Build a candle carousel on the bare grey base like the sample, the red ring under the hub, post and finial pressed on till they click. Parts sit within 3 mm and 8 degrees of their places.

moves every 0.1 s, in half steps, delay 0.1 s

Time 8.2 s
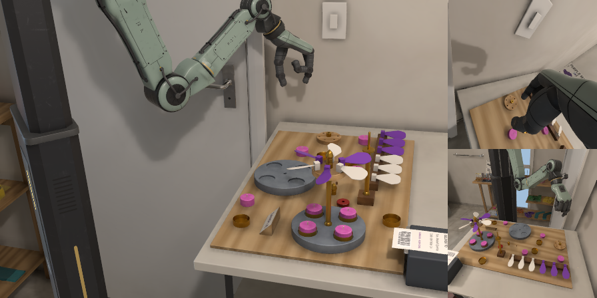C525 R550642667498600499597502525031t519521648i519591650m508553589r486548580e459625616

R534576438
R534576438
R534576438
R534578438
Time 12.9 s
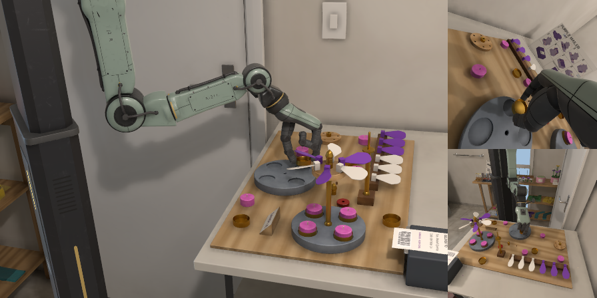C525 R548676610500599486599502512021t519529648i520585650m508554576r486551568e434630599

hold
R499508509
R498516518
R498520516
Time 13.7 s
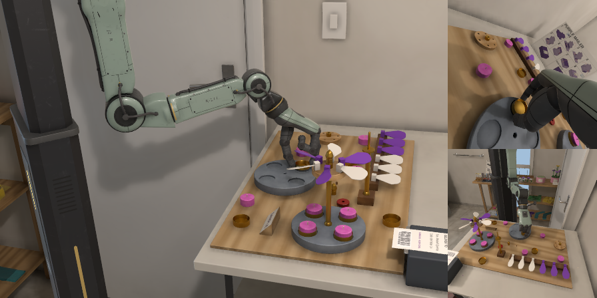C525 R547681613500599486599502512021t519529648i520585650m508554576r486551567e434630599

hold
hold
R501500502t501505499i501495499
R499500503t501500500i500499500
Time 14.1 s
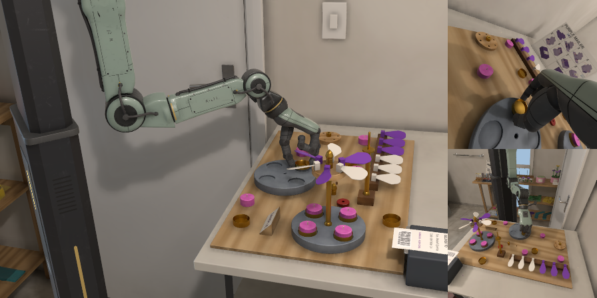C525 R547681614500599486599502512022t519529648i520585650m508554576r486551567e434630599

Rt500499500i500501500
hold
Rt500499500i500501500
Rt500499500i500501500
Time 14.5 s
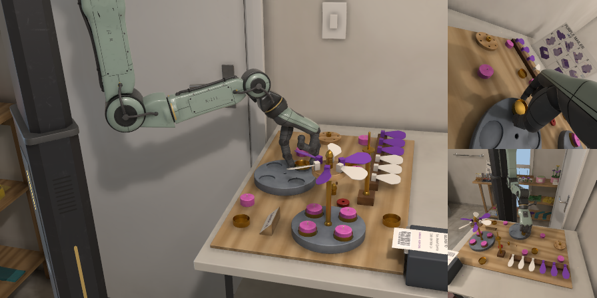C525 R547681614500599486599502512024t519527648i519587650m508554576r486551567e433630599

Rt500496500i500504500
Rt500495500i500503500m500499503r500499503
Rm500499507r500497507
R501492502t500497500i500501500r500498509
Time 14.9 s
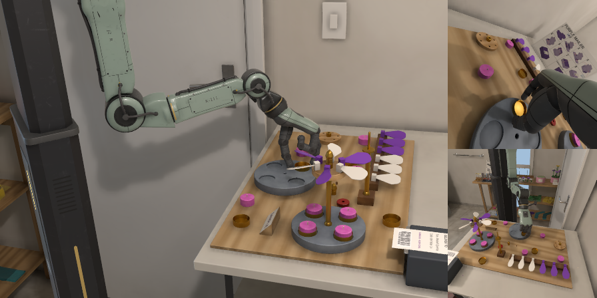C525 R547681614500599486599502512029t519523648i519590650m508554577r486551569e433630599

R501476504502496499500t500497500i500502500m500500507r500498507
R505472524504490500500m500500506r500500505
R510486558510486503500m500499506r500500503
R514498585511482502500r500500502
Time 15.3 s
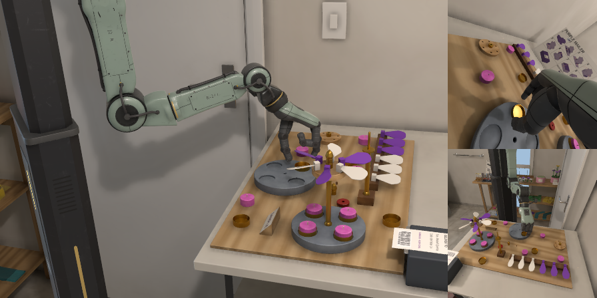C525 R548677617500599488599502516033t519521648i519592650m508553585r487548577e434630599

R514504596510480503500
R515506593510480503500m500500501r500500501
R513506583510482505500
R509504563510486503500
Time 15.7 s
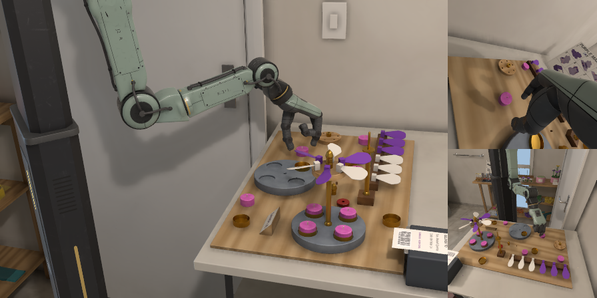C525 R551678639499600495595502531033t519520648i519592650m508552589r487548579e442630602

R506502538506492500500
R503502518504496500500
R500500506
hold
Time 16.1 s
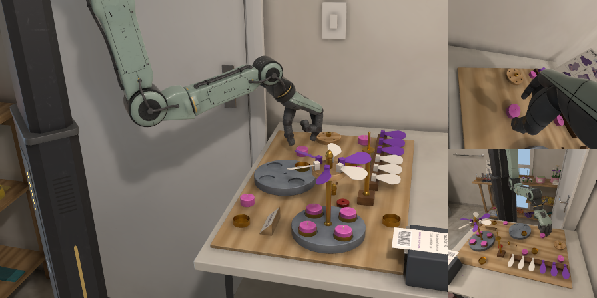C525 R552678647498600499593502537033t519520648i519592650m508552589r487548580e446629603

hold
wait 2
R500516500t501503500i500497500
R500530500t501505500i500495500
R500534500
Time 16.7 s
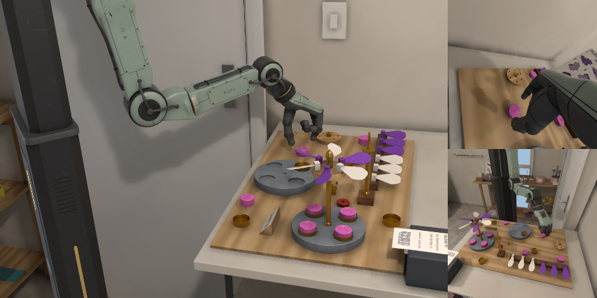C525 R552680647498600500593502537032t519520648i519592650m508552589r487548580e446629603

R502532499t500504500i500495500
R499520498t500503500i500496500
Rt500503500i500496500
Rt500503500i500496500
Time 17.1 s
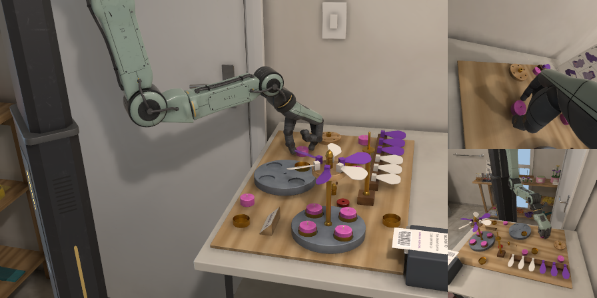C525 R552686646498600500593502537024t520526648i520586650m508552589r487548580e446629603

Rt500503500i501496500
Rt500503500i501495500
Rt500503500
Rt500502500i500498500
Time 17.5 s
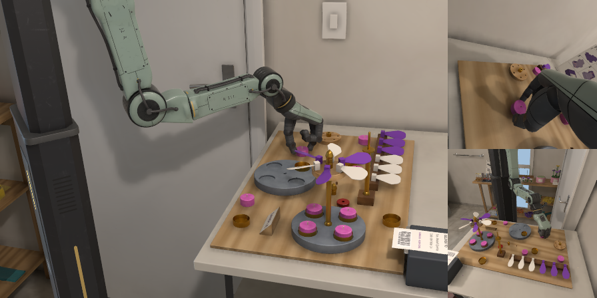C525 R552686646498600500593502537019t520528648i521582650m508552589r487548580e445629603

R500498500t500505499i500495499m500500497r500500498
R499486498t501509498i501491497m500500496r500500496
R501472491497504499500
R498466467495508498500t500510498i501490498m500500496r500500496
R491466439495512498500m500500496r500500497
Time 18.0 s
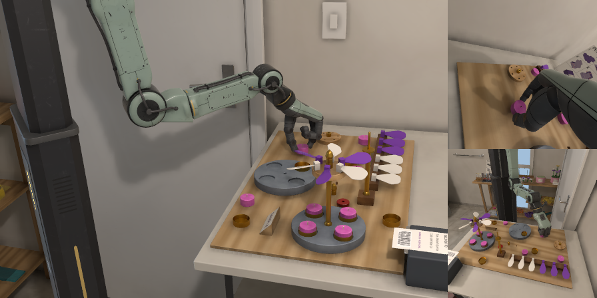C525 R552683646499600499593502536018t520530648i520580649m508552586r487548576e445629603

R488470421496514500500m500500496r500500497
R490470414495516498500t501510498m500500496r500501497
R491472411493516498500
R492472413491516499500m500500496r500501497
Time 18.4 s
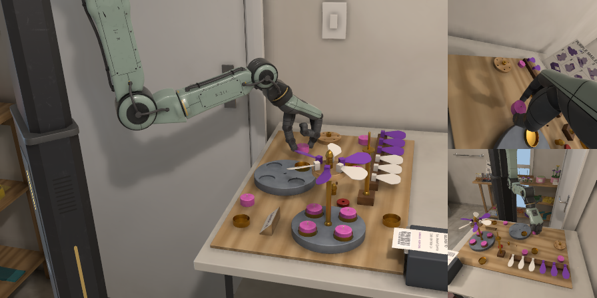C525 R550676630500600496597501526017t519530648i520580650m508553581r487549572e439630600

R492478424494514500500
R492486436494512500500m500501497r500501497
R495500459494510500500
R498512484
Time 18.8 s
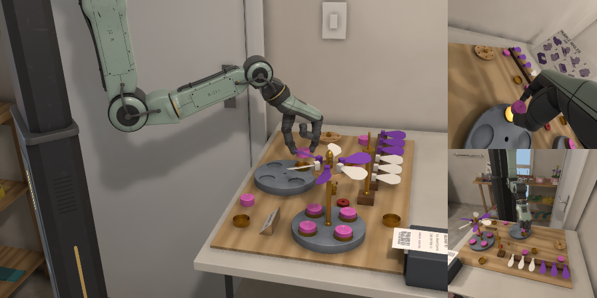C525 R549671613500600492599501515017t519530648i520580650m508553577r486550569e435630599

R501510497r500501499
hold
R500500500
hold
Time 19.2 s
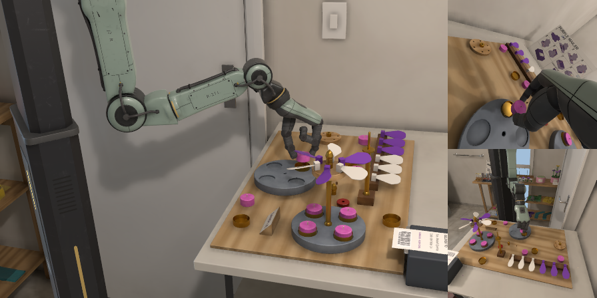C525 R548673610500599490599502513018t519530648i520580650m508554576r486551567e435630599

R500500500500502500500
hold
hold
hold
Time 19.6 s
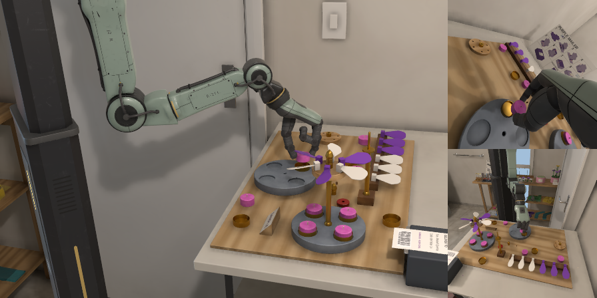C525 R548673610500599490599502512018t519530648i520580650m508554576r486551567e435630599

R499508509
R498516516
R497518514
R499518509
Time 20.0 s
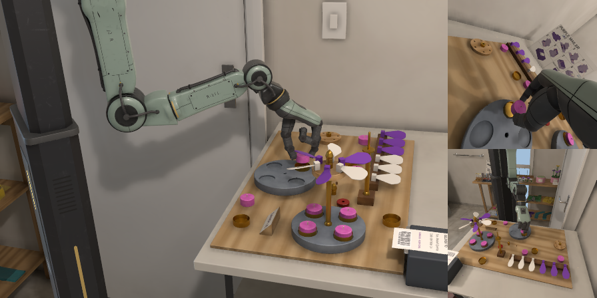C525 R548675612500599490599502512018t519530648i520580650m508554576r486551567e435630599

R500514506
R500508506
R500508504
R500512500
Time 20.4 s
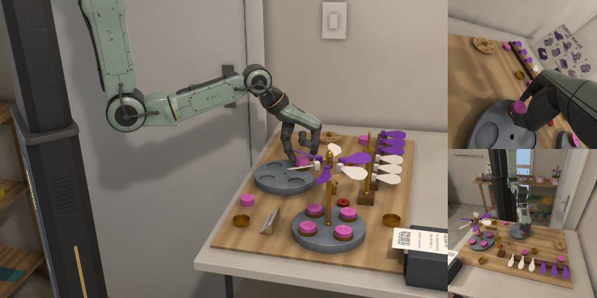C525 R548677614500599490599502512018t519530648i520580650m508554576r486551567e434630599

R500510496
R502506493
R500504496
R500504500
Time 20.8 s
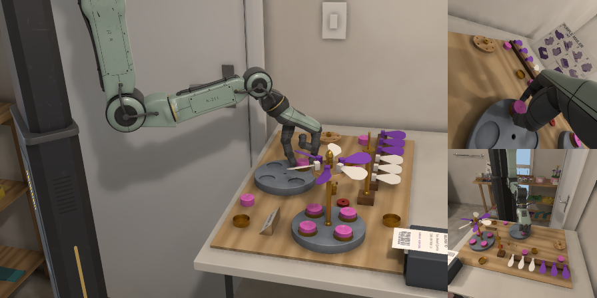C525 R548679613500599490599502512018t519530648i520580650m508554576r486551567e434630599

hold
R499500503
hold
hold
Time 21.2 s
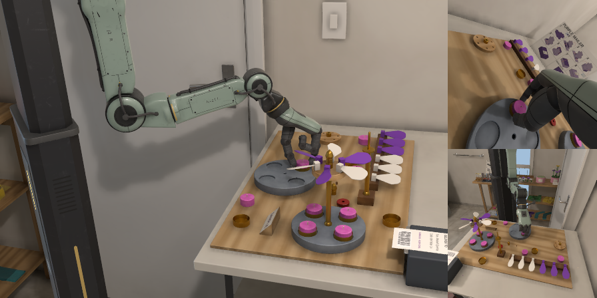C525 R548680613500599490599502512018t519530648i520580650m508554576r486551567e434630599

hold
Rt501505499i501495499
R500502500t499500500i500499500
Rt500499500i500501500
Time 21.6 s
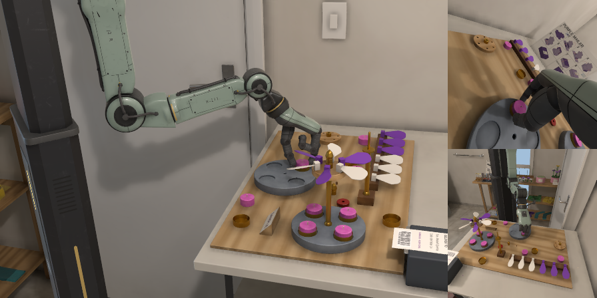C525 R548680613500599490599502512018t520529648i520580650m508554576r486551567e434630599

hold
Rt500499500i500501500
Ri500501500
Rt500495500i499505500m500500501r500500501
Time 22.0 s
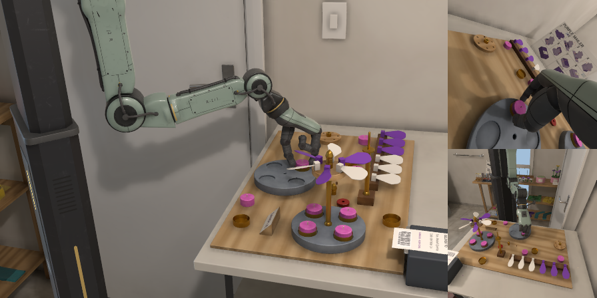C525 R548680613500599490599502512021t519528648i520582650m508554576r486551567e434630599

Rt500494500i499508500m500499506r500498506
Ri500506500m500500507r500497508
Rt500499500m500500507r500497508
R500494500m500500507r500499506
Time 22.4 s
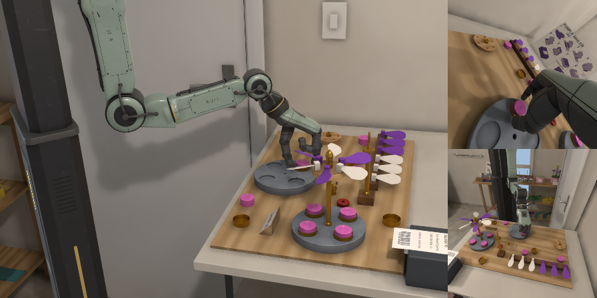C525 R548680613500599490599502512030t519522648i519589650m508553582r487549574e434630599

R500480500t501497500i500504499m500499506r500500504
R510468503t501495500i500505499
R530462512502498499500i500504500
R555468519504496500500r500500501
